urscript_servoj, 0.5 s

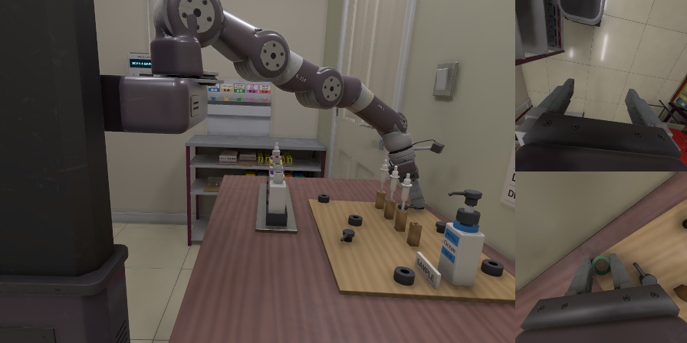R joints 63 110 -13 19 -26 51 -113, 273 -776 26, -19 -38 -90, -90 43 0, 34. L joints 9 23 14 103 0 40 -9, 442 245 273, 0 0 -100, 0 100 0, 94. Torso joints 844. Base. Camera -554 -312 310, 97 -2 -25, -1 -100 4
servoj([1.1027, 1.9202, -0.2184, 0.3265, -0.4510, 0.8854, -1.9786]) # right
rq_move(163) # right
servoj([0.1507, 0.3980, 0.2388, 1.8013, 0.0010, 0.7041, -0.1515]) # left
rq_move(0) # left
set_torso([0.844])
set_base([0.000, 0.000, 0.0000])

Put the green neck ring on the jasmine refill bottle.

servoj([1.1273, 1.4347, -0.1153, 0.8896, -0.3948, 0.8034, -1.6228]) # right
rq_move(178) # right
servoj([0.1525, 0.3964, 0.2386, 1.8024, 0.0018, 0.7047, -0.1539]) # left
set_base([0.000, 0.000, 0.0001])
